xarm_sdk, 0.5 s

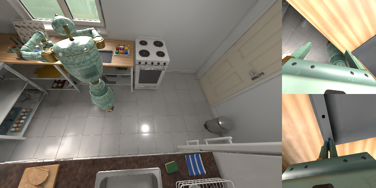R 575 -90 73, 0 1 -100, -85 52 0, 7. L 469 279 187, 0 0 -100, 0 -100 0, 110. Base. Camera -1027 -19 1081, 37 -33 -87, -55 -83 9
right.set_servo_cartesian([574.9, -90.5, 72.6, 179.7, 0.5, -121.4])
right.set_gripper_position(50)
left.set_servo_cartesian([469.5, 278.7, 187.4, 180.0, 0.0, 0.0])
left.set_gripper_position(850)
base.move(0.0, 0.0, 0.0)

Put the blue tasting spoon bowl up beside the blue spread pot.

right.set_servo_cartesian([565.8, -102.3, 114.9, 179.7, 0.5, -122.0])
right.set_gripper_position(32)
left.set_servo_cartesian([469.6, 278.8, 187.4, 180.0, 0.0, 0.0])
